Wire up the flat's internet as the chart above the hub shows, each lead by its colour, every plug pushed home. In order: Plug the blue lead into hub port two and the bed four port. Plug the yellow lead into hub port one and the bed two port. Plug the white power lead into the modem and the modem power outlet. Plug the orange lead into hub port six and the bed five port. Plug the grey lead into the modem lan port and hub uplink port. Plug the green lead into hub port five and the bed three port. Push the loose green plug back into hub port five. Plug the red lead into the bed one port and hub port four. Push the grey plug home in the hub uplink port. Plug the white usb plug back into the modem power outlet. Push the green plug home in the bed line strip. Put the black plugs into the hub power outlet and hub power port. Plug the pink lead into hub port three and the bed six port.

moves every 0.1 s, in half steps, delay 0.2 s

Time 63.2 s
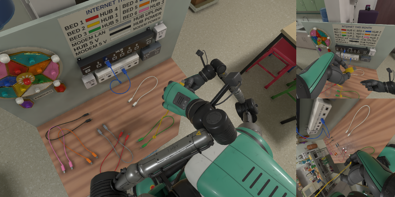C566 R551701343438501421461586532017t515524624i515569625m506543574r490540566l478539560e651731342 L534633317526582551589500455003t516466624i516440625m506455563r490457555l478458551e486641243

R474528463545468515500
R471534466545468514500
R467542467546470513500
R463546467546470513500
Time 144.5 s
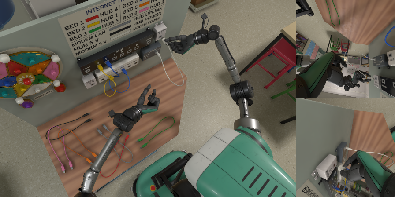C566 R540690410400505498505599512000t517536624i517558626m507545562r490543556l478542551e635707355 L518692345531481593434425507017t515475625i515431626m507457574r490459566l478461559e458702227

L448418479513498466500
L453430483512498472500
L461446486511498478500
L470460486508498483500
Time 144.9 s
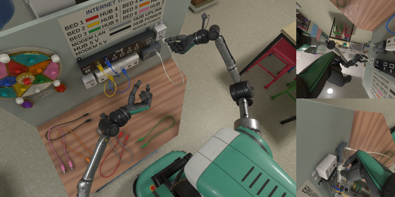C566 R540690410400505498505599512000t517536624i517558626m507545562r490543556l478542551e635707355 L507673341522467592417444500017t515475625i515431626m507457574r490459566l478461559e458704221

L481478493504498489500
L493490497
L500498500502500500500
L502500500
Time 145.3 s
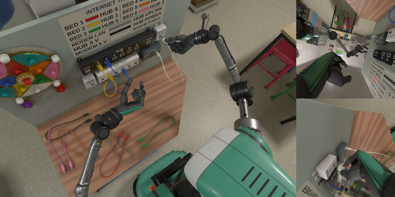C566 R540690410400505498505599512000t517536624i517558626m507545562r490543556l478542551e635707355 L501666339517461590412454496017t515475625i515431626m507457574r490459566l478461559e458705219

hold
hold
R494502503490502500500
R491504505480504501500
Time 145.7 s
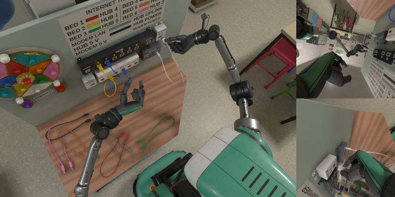C566 R540690410400505498505599512000t517536624i517558626m507545562r490543556l478542551e635707355 L501666339517460590412453496017t515475625i515431626m507457574r490459566l478461559e458706220

R491502505484504500500
R496500503
hold
hold
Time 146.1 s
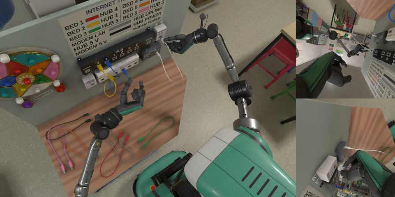C566 R538690411400505499505600502000t517536624i517558626m507545562r490543556l478542551e632706356 L501666339517460590412453496017t515475625i515431626m507457574r490459566l478461559e458706220

hold
hold
hold
hold
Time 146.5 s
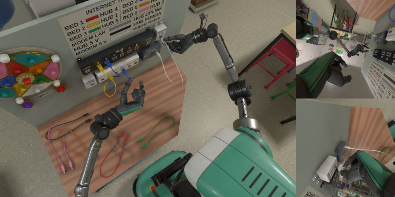C566 R538690411400505500505600502000t517536624i517558626m507545562r490543556l478542551e633706356 L501666339517460590412453496017t515475625i515431626m507457574r490459566l478461559e458706220

hold
R500498500
R498498502
R495500505
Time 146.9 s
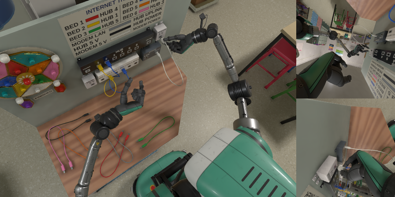C566 R538690411400505500505600502000t517536624i517558626m507545562r490543556l478542551e633706356 L501666339517460590412453496017t515475625i515431626m507457574r490459566l478461559e458706220

R495500509
R493498509
R495498509t503515496
Rt504516495i502483494
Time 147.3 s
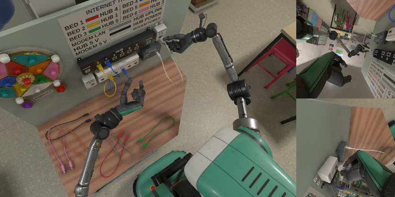C566 R537690412400505500505600502000t517536624i517558626m507545562r490543556l478542551e631705356 L501666339517460590412453496017t515475625i515431626m507457574r490459566l478461559e458706220

R497500505t504519493i502480492
R498500500t505524491i504476490
hold
Rt504523491
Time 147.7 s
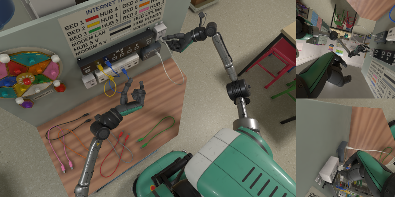C566 R537690413400505499505600502000t517536625i516558626m507545562r490543556l478542551e630705356 L501666338517460590412453496017t515475625i515431626m507457574r490459566l478461559e458706220

Ri504477490
hold
hold
Rt503526489i503474487
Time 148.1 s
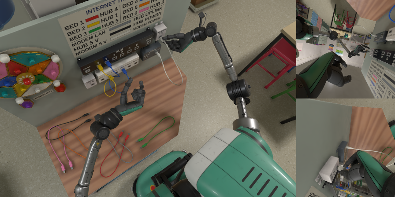C566 R537690413400505500505600502000t518536625i517557626m507545562r490543556l478542551e630705356 L501666338517460590412453496017t515475625i515431626m507457574r490459566l478461559e458706220

Rt504529487i504471485
Rt504530486i504470484
Ri505471485
hold
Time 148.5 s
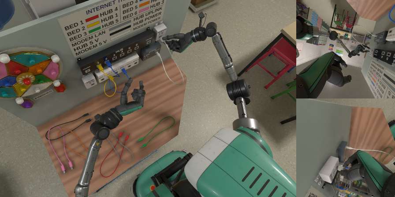C566 R537690413400505500505600502000t518536625i516557626m507545562r490543556l478542551e630705356 L501666338517460590412453496017t515475625i515431626m507457574r490459566l478461559e458706220

hold
hold
R499502504t504535482i507467481m500500501
R495502509t506542476i510460474
R494500511t506543475i510459473
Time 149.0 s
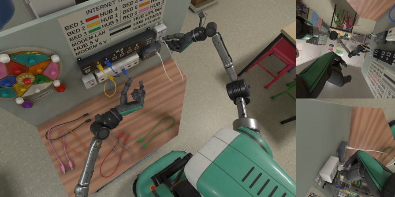C566 R537690413400505500505600502000t518536625i516557626m507545562r490543556l478542551e630705356 L501666338517460590412453496017t515475625i515431626m507457574r490459566l478461559e458706220

R492500513i510458472
R490500514t507542475
R490500514
R492498513
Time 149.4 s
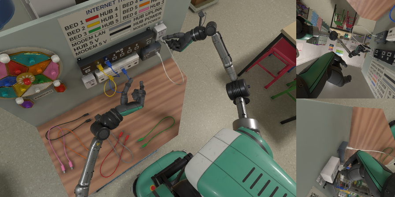C566 R537690414400505499505600502000t516538624i516558626m507545563r490543556l478542551e628704356 L501666338517460590412453496017t515475625i515431626m507457574r490459566l478461559e458706220

R490498516
Rt508539477i511455470
Rt506540475i510455471
hold
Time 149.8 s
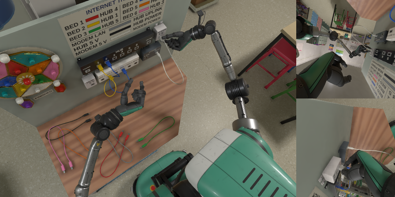C566 R536690415400506499506600502000t515540623i515560626m507545563r490543556l478542551e627703356 L502666338517460590412453496017t515475625i515431626m507457574r490459566l478461559e458706220

hold
R492502513
hold
Rt508538477
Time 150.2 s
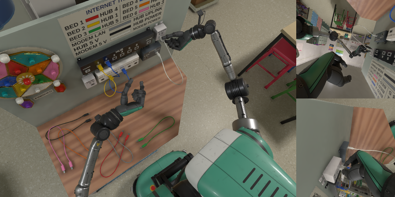C566 R536690415400506499506600502000t513541623i515561626m507545563r490543556l478542551e627703356 L501666338517460590412453496017t515475625i515431626m507457574r490459566l478461559e458706220

R497502507
R500502502t506530484i507462481
R498502502t501511496i502486496
Rt499500500i500501500
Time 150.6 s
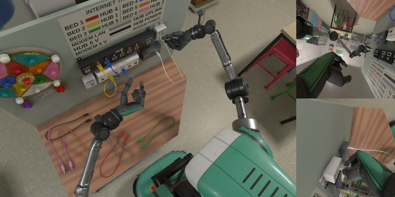C566 R536690415400506499506600502000t514541623i515561626m507545563r490543556l478542551e628703356 L501666338517460590412453496017t515475625i515431626m507457574r490459566l478461559e458706220

R498500502t499500500i500502500
Rt500499499i500502500
Ri500502500
Rt501494499i499505499m500500502r500499501l500499501
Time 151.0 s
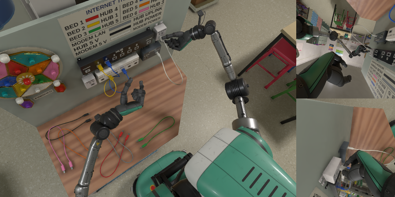C566 R536690415400505500505600502001t512538624i515563626m507545563r490543556l478542551e628704356 L501666339517460590412453496017t515475625i515431626m507457574r490459566l478461559e458706220

Rt502491500i499503499m500500504r500499502
Rt503490501i500500499m500499504r500498506l501498505
Rt501495501m500497505r500499504l501499504
R506498499t501499501m500498505r500498506 L497502496
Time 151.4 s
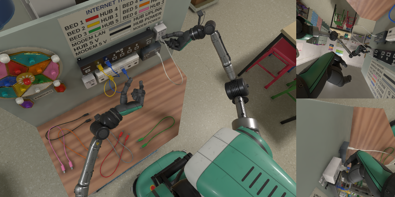C566 R536690415400505500505600502009t514531623i515567625m507545566r490542557l478541552e628704356 L501666339517460590412453496017t515475625i515431626m507457574r490459566l478461559e458706220

R532498497m499500503r500499505l501500504 L484522486
R562500495502500500500t500496500i500504500m499500502l501499504 L470542472495498497500
R593510488506502497500t500496500m500500502 L460556464480492489500
R611524483513504494500i500503500m500500502 L458558460465488481500
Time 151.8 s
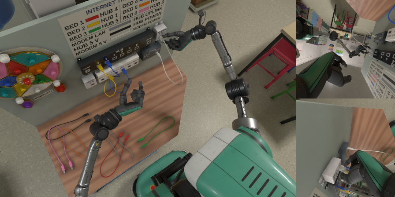C566 R540690415400505500505600502011t515529624i515566625m506543571r490540564l479539557e633705356 L499669337517460590411454496017t515475625i515431626m507457574r490459566l478461559e459707215

R605548488526506486500m500501502r500500501 L461556459458484474500
R588568495539506480500 L464554463453482473500
R559572505547506477500m500501502e592500454 L462552465451482473500
R537562515551504478500 L460552466451482473500
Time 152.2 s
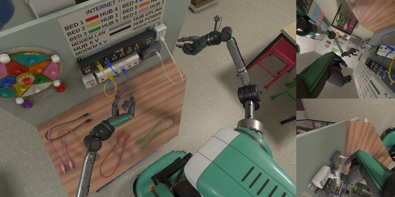C566 R561697412401512505512598516016t515525624i515570625m506543573r490540566l479539559e655710348 L490682329504482598406467497017t515475625i515431626m507457574r490459566l478461559e461701200

R519546519554500482500 L460552466453482473500
R509532521554498484500 L461552467453482473500
R505516521555496488500 L461552469451484473500
R501504520555494490500 L461552469451484473500
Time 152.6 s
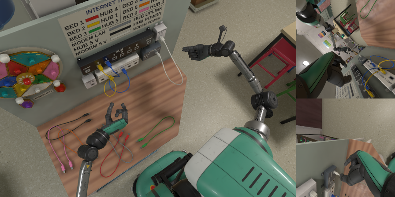C566 R568710416403523513526582550017t515525624i515570625m506543574r490540566l479539559e666708341 L481694322491517598401484493017t515475625i515431626m507457574r490459566l478461559e464697193

R499494518555494490500 L463554471453482473500
R496486515555492490500 L463554471454482475500
R494478511555490492500 L463554471451482473500
R491474505555490492500 L461554471451482473500
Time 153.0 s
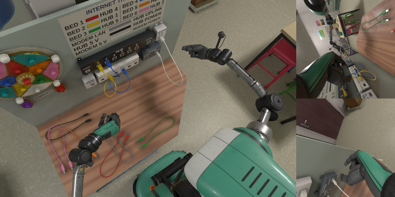C566 R568710420405524518529554579017t515525624i515570625m506543574r490540566l479539559e670707338 L473707315486551585401500484017t515475625i515431626m507457574r490459566l478461559e464696192

R490468501555490492500 L462556473451482473500
R490462498556488494500 L462556473452482475500
R491460493554488494500 L464558473454482475500
R490458487554488494500 L464558473453482473500
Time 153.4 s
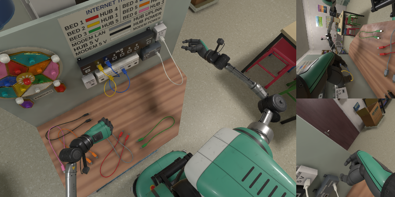C566 R566704421405523520523516596017t515525624i515570625m506543574r490540566l479539559e672707337 L465720308490579561406512469017t515475625i515431626m507457574r490459566l478461559e463699196

R489458483555486492500 L464560473453482473500
R489460479555486492500 L464560475451484473500
R490458477555486492500 L464562475452484475500
R490460473553486492500 L464562477454482475500
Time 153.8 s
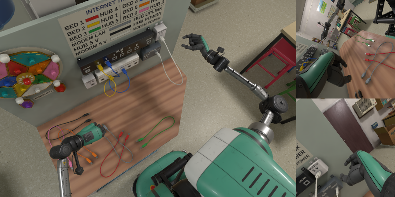C566 R564696418404521519513476596017t515525624i515570625m506543574r490540566l479539559e673708336 L458733301502595530414517453017t515475625i515431626m507457574r490459566l478461559e461703202

R492462471553486492500 L466564477454482475500
R491464467553486492500 L468568475452482475500
R493468465555486492500 L470568476452484475500
R494472462555486490500 L472568478454484475500
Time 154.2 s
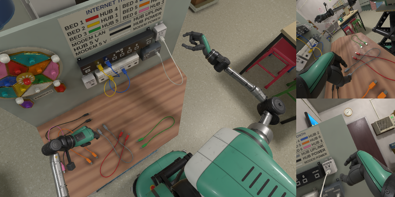C566 R562688412404521517501440580017t515525624i515570625m506543574r490540566l479539559e672714335 L451747294519598498424514437017t515475625i515431626m507457574r490459566l478461559e459707212

R498478460553486490500 L477566481458484476500
R498480460553486490500e490528498 L483560482463486481500
R500484460553486488500e488524500 L492554485474490486500
R502490459554484486500e490516501 L498546488485494492500
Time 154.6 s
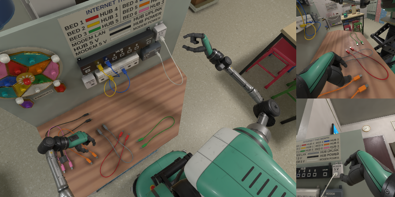C566 R561682404404522515489415551017t515525624i515570625m506543574r490540566l479539559e670720334 L447761289539587471434505425017t515475625i515431626m507457574r490459566l478461559e459713223

R504496461554484486500e492510501 L501528494493498497500
R506498463553486486500
R509504464552486484500
R511510468552484482500
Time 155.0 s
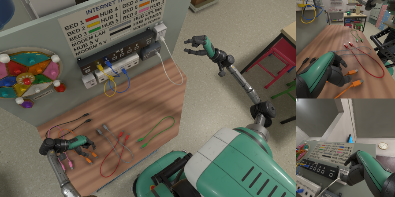C566 R561681396405526515476404512017t515525624i515570625m506543574r490540566l479539559e669722335 L446768286545582464437501422017t515475625i515431626m507457574r490459566l478461559e460715227

R514514472552484482500
R519518477550486480500
R523524480549486478500
R528526486549486476500 L500498498
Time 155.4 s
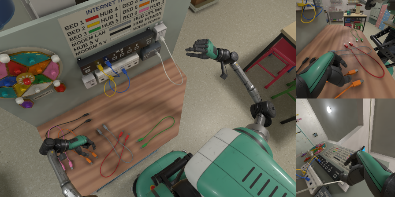C566 R564683390407532516464411473017t515525624i515570625m506543574r490540566l479539559e669720335 L446768287545582464437501423017t515475625i515431626m507457574r490459566l478461559e460715227

R533530493549486474500
R538532498546486473500
R543532502543486473500
R543530506539488474500
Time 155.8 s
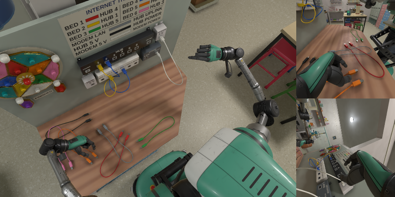C566 R570690388412542521455433441017t515525624i515570625m506543574r490540566l479539559e671715336 L446768286545582464437501423017t515475625i515431626m507457574r490459566l478461559e460715226

R540526510531492477500
R534518509522494483500
R521510505513496490500 L500500500
hold
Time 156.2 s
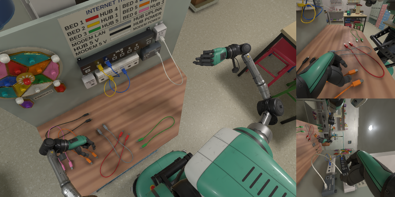C566 R579696389418550526451459423017t515525624i515570625m506543574r490540566l479539559e673710335 L446768286545582464437501423017t515475625i515431626m507457574r490459566l478461559e460715226

R500500500500500498500
hold
hold
hold
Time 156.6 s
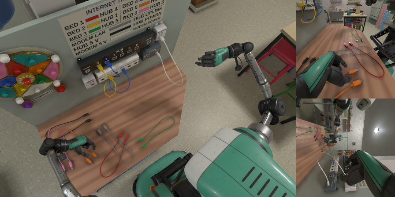C566 R581697390419552527450464421017t515525624i515570625m506543574r490540566l479539559e673710335 L446768286545582464437501423017t515475625i515431626m507457574r490459566l478461559e460715226

L503510495500500502500
L507520493
L508526489501498504500
L509522491
L509518491
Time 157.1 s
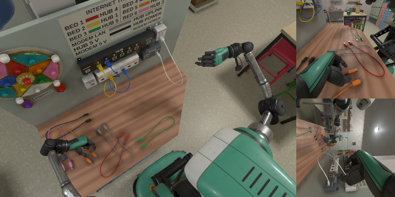C566 R581697390419552527450463421017t515525624i515570625m506543574r490540566l479539559e673710335 L447771286544582464437500423017t515475625i515431626m507457574r490459566l478461559e460716224

L507514493500500502500t501495500i500504500
L503508495t500493500i500506500
Li500506500
Lt499494500i500507500
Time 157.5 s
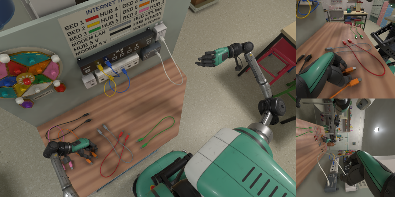C566 R581697390419552527450463421017t515525624i515570625m506543574r490540566l479539559e673710335 L448774284542584465437499422015t516474625i515432626m507457574r490459566l478461559e460716222

Lt499495499i500508499
Lt499495499i500509499
Lt500495500i501509499
Li501507500
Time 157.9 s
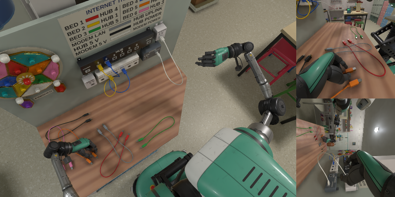C566 R581697390419552527450463421017t515525624i515570625m506543574r490540566l479539559e673710335 L449774284543584465437500422005t516467624i516438626m507457574r490459566l478461559e460716222

Lt500497499i501507498
Lt501486494i503517493m500500498r500500498l501500498
Lt502476489i505527487m500500497r500500497
Lt502472487i505528485m500500497l501500497
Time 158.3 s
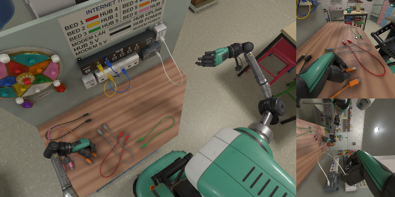C566 R581697390419552527450463421017t515525624i515570625m506543574r490540566l479539559e673710335 L449774284543584465437499422001t516465625i516441626m507457574r490459566l478461559e460716222

Li505528486m500500497r500500497
Lm500500497r500500497l501500498
L500502498500502500500m500500497l500500498
L500480498496508503500m500500497r500500497l500500498
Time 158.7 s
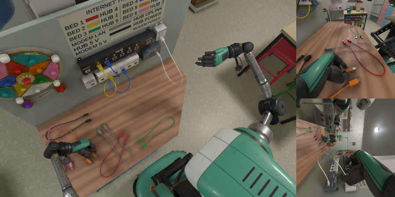C566 R581697390419552527450463421017t515525624i515570625m506543574r490540566l479539559e673710335 L449774284542584465437499422000t516464624i516443625m507456569r490460562l479461556e460716222

L500456498493518505500
L502448502491532509500t503476490i505525488m500500497r500499497l500499498
L505458505488544514500t502479492i504522491m500500497r500499497l500499498
L507466507487550518500t503477490i505525489m500500497
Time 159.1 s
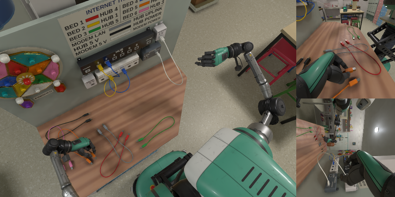C566 R581697390419552527450463421017t515525624i515570625m506543574r490540566l479539559e673710335 L448767283535583457428494431000t515464624i516443625m507456566r490459559l479460554e460714224

L507468507487552520500t502479492i504522491m500499498r500499498l500499498e499476545
L507468505489554522500t503477490i505525488e497470537
L507466505491554522500t502480492i504523490r500499499l500499499e496464529
L509468503493552521500t502487496i503515494m500499499r500499499e497460519
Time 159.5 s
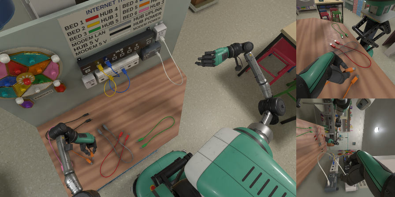C566 R581697390419552527450463421017t515525624i515570625m506543574r490540566l479539559e673710335 L449761284504582442410478463000t515464624i516442626m507455563r490458556l478459551e459709233

L509468503493552523500t501488496i502514495e498456512
L509468503497552523500e497452509
L508470501499552522500t502487496e498452500
L506468499501550522500e499456490
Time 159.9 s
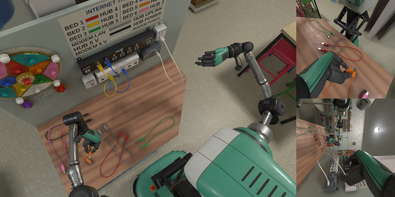C566 R581697390419552527450463421017t515525624i515570625m506543574r490540566l479539559e673710336 L449754285468577445408462500001t515465624i516443626m507454562r490457556l478458551e459700236

L506468499503550522500e498466486
L508470499507552521500
L506472499509552521500
L504470499511552521500
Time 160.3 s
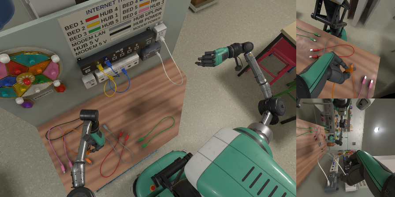C566 R581697390419552527450463421017t515525624i515570625m506543574r490540566l479539559e673710336 L449748286439571465421447531001t516465624i516443626m507454562r490457556l478458551e458693233

L504470497511552519500
L504470497513552516500
L502470498515552516500
L502472498516552514500
